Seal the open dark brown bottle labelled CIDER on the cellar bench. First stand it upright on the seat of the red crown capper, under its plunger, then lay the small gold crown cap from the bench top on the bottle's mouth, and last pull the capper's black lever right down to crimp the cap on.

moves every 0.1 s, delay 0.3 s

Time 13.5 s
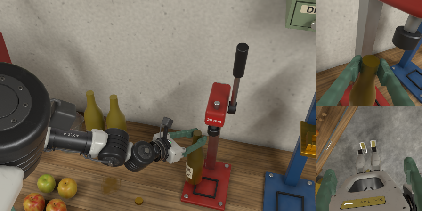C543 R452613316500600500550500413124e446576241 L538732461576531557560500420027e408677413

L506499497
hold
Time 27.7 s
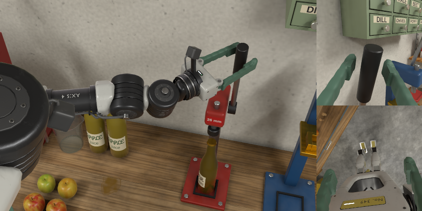C543 R452613315500600500550500413124e446576241 L556642450584491554555517418050e413644405

hold
hold
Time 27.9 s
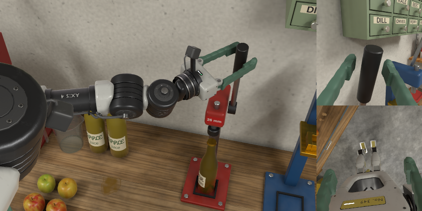C543 R452613316500600500550500413124e446576241 L556642450584491554555517418048e413644405

L499499499
hold
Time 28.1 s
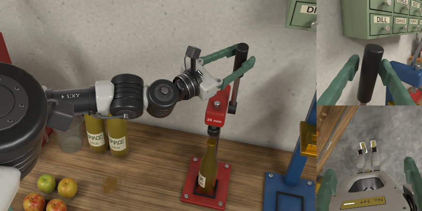C543 R452613316500600500549500413124e446576241 L556642450584491554555517418024e413644405

hold
hold
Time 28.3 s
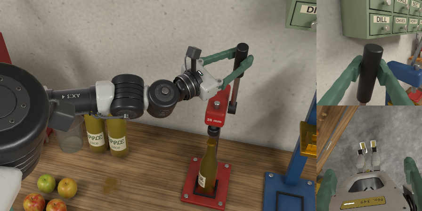C543 R453613316500600500550500413124e446576241 L556642450584491554555517418023e413644405

L497501493501500502500
L495504486503500504500
L493508477506499506500
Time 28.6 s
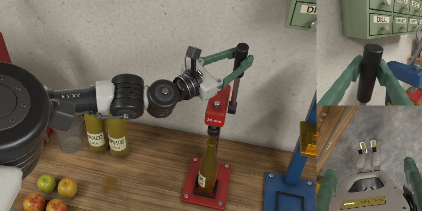C543 R453613316500600500550500413124e446576241 L556642450584491554555517418023e413644405

L491512471508499508500
L489517466509500511500
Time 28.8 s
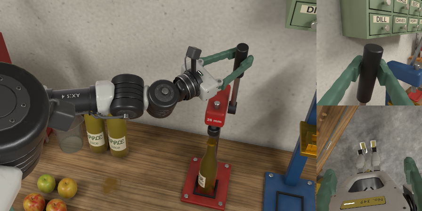C543 R453613316500600500550500413124e446576241 L556643448584492554554519418023e412642406

L489520465511500512500e496485500
L488524466512500513500
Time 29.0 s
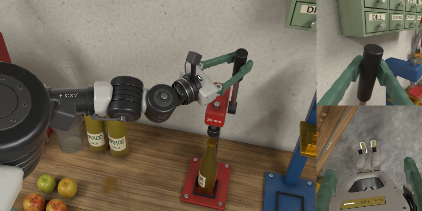C543 R453613316500600500550500413124e446576241 L555644443584493554554526420023e411640407

L488527467513500514500
L489528472514500514500
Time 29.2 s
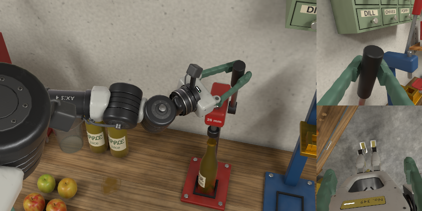C543 R453613316500600500550500413124e446576241 L553648436584496554552536422023e410637407

L489528476514501514500
L489527480514501514500
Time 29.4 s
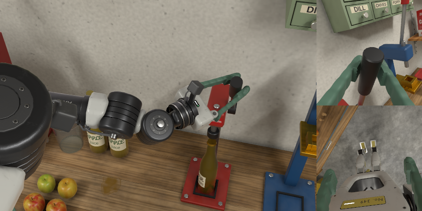C543 R453613316500600500549500413124e446576241 L551654429584499554548548427024e411635405

L489527483514501514500
L489527485514501515500
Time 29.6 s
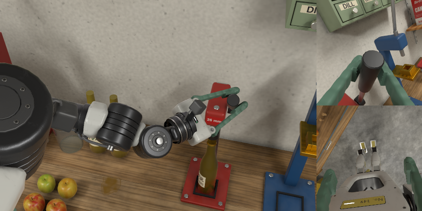C543 R453613315500600500550500413124e446576241 L550659423584501555544560433024e412635403

L489527487514501515500
L489527489515501514500
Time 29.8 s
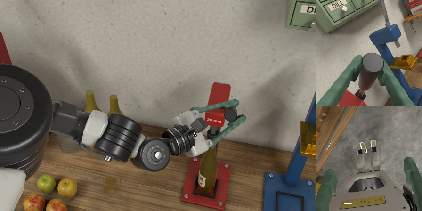C543 R453613315500600500550500413124e446576241 L549665418584503554537570439024e413635401

L489526491515501514500
L489526494514501514500
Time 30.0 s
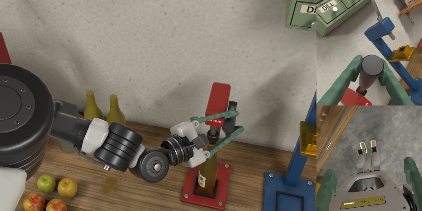C543 R453613315500600500550500413124e446576241 L548670415584505554529579447024e414634399

L489525495514501514500e504503494
L490526496515501514500e504508497
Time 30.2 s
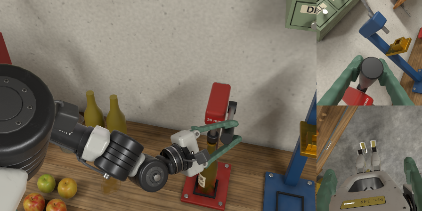C543 R453613315500600500550500413124e446576241 L548675412584506553521587456024e416635396

L490526497515501514500e503510500
L491526498515501514500e503511501
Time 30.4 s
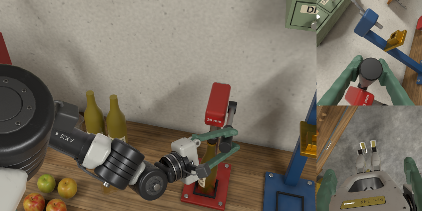C543 R453613315500600500550500413124e446576241 L547680410585509553512593465025e417635395

L491526500514501514500e503511501
L491526501514501514500e502512501
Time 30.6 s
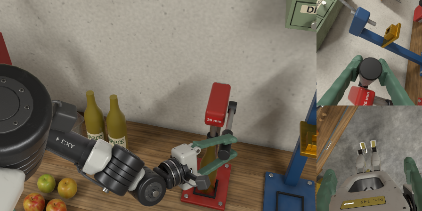C543 R453613315500600500550500413124e446576241 L547685409584510553504597476025e417637394

L491524502514501513500e502512502
L491527503513501513500e502513502
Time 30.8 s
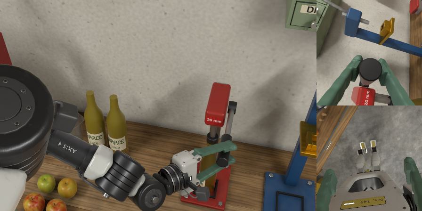C543 R453613315500600500550500413124e446576241 L547690408584511553495599487025e418640394

L492534502512501513500e503516503
L494524504511501509500e501512504
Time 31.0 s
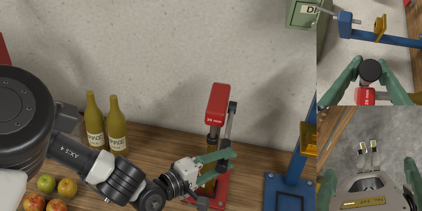C543 R453613315500600500550500413124e445575241 L546693408584513553486599498025e419641393

L494518505508501508500e500508502
L494514505506500507500e500506501
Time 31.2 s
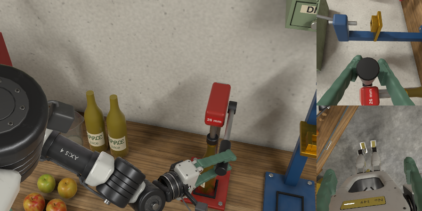C543 R453613315500600500550500413124e446576242 L546699407584515553478597508026e420645393

L494513505505500506500e500507501
L494513505
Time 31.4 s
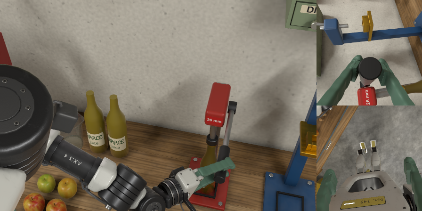C543 R453613315500600500549500413124e446576241 L546703407584515552473595515025e420646394

hold
hold
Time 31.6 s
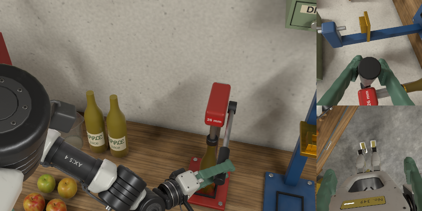C543 R452613315500600500550500413124e446576241 L546703407584516553470593519025e420647393

hold
L494505504496498500500
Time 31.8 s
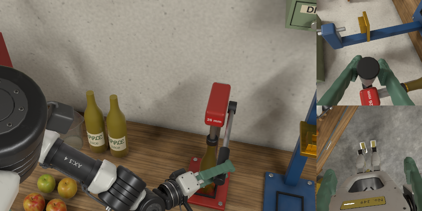C543 R452613315500600501550500413124e446575241 L546704407584515553469593521025e420647393

L494498504491497496500
L494488504487497492500
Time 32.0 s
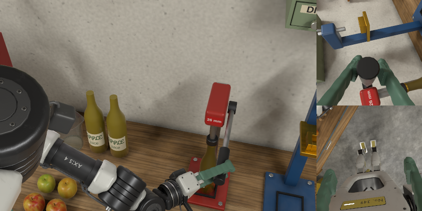C543 R453613315500600500550500413124e446576242 L546704407584515553469593522025e420647393

L493479505485496489500
L493476506485496488500
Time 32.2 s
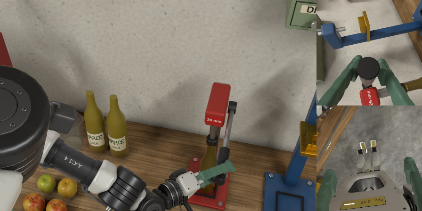C543 R453613315500600500550500413124e446576242 L546703407583516553470594518025e420648394

L492479506485496487500
L492480507485496487500
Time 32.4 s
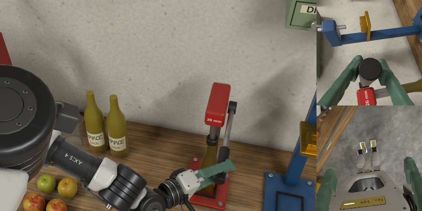C543 R454613315500600500549500413124e446576241 L546700407584516552476597508024e418646397

L492480508485496487500
L492480509485496487500
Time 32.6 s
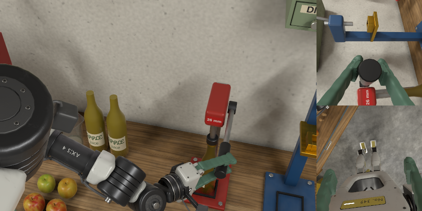C543 R453613315500600501550500413124e446575241 L546694407584515552484599497025e417646399

L492480510484496487500
L492479511484496487500
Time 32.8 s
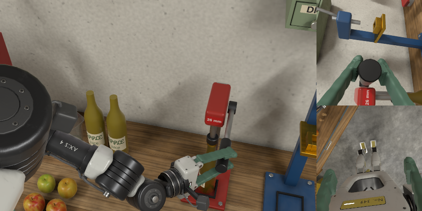C543 R453613315500600500550500413124e446575241 L547690408584513552493599486024e415645401

L492478512484496487500
L494478513485496487500
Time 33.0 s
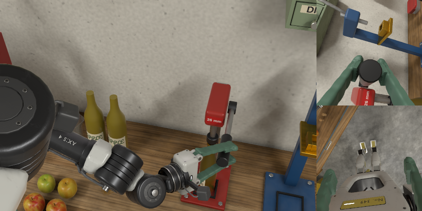C543 R454613315500600500550500413124e446575241 L547686408584512552500598478024e415645403

L495478514485496487500
L496477515485496486500
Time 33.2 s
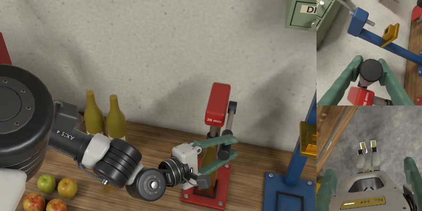C543 R453613315500600500550500413124e446575241 L547680410585510552511593464025e413645406

L496477517485497486500
L497476519485498487500
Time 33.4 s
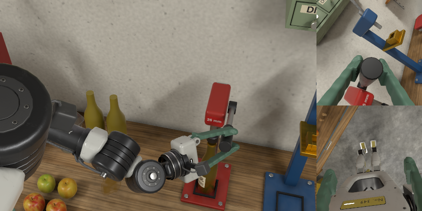C543 R453613315500600500550500413124e446575241 L548675412585509552519587454025e412646407

L497475521485498487500
L499475524485497487500
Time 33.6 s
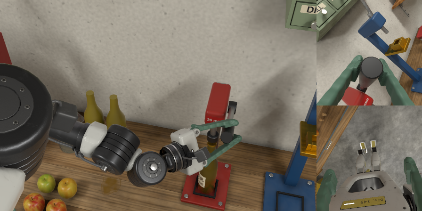C543 R453613315500600500550500413124e446575241 L548671414585507553526581448024e411646408

L501474527485498487500
L502474530486499486500
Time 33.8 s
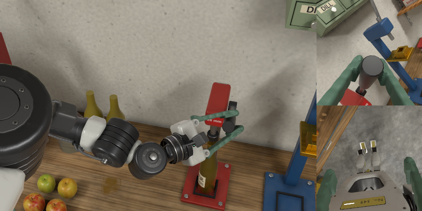C543 R453613315500600500550500413124e446575241 L549664418585504553535570438024e409646411

L504474533486499486500
L505476536487499487500
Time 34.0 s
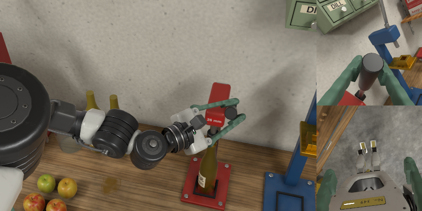C543 R453613315500600500550500413124e446575241 L550658423585502553542559431024e409647411

L506479537488499487500
L506484533490499489500
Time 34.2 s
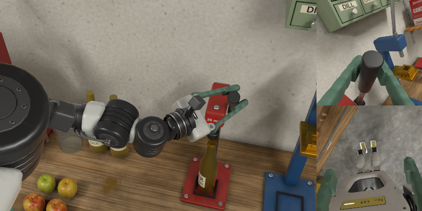C543 R453613315500600500550500413124e446575241 L551653429585499553547547425024e409648412

L505489527492500492500
L504493520495500494500
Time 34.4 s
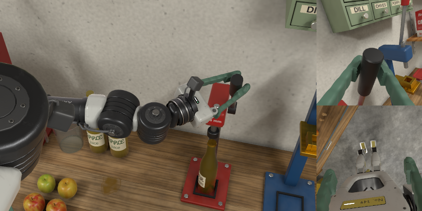C543 R452613316500600500550500413124e446575241 L553647437585496553551535421023e409649411

L502496514496499495500
L501498509497499497500
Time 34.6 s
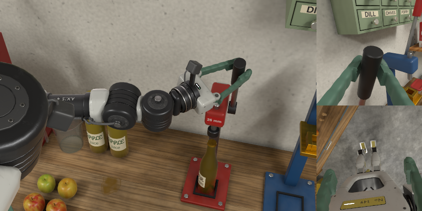C543 R452613316500600500550500413124e446575241 L555644444584494553553526419023e411650410

L501499507498499498500
hold
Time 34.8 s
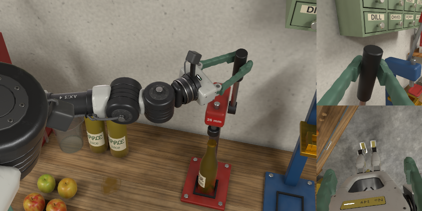C543 R452613316500600500550500413124e446575241 L556642448584492553554521418023e412651409

L500500501
hold
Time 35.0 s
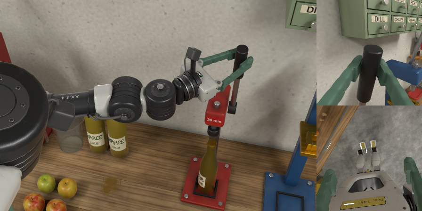C543 R452613316500600500550500413124e446575241 L556642449584492553554518418023e412651408

hold
L500500501500500499532
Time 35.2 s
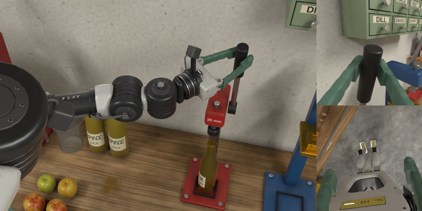C543 R452613316500600500550500413124e446575241 L556642450584492554554518418023e413651407

hold
hold
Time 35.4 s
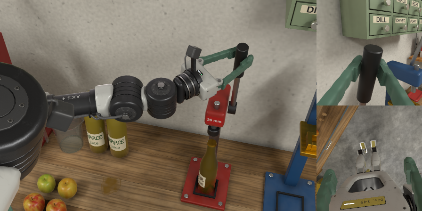C543 R452613316500600500550500413124e446575241 L556642450584492554554518418023e413651407

hold
hold
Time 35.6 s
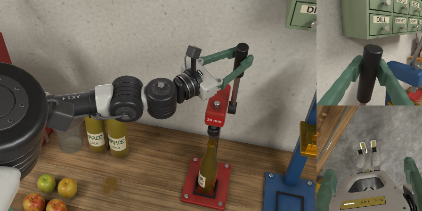C543 R452613315500600500550500413124e446575241 L556642450584491554554518418023e413651408

hold
L498501499500500500509
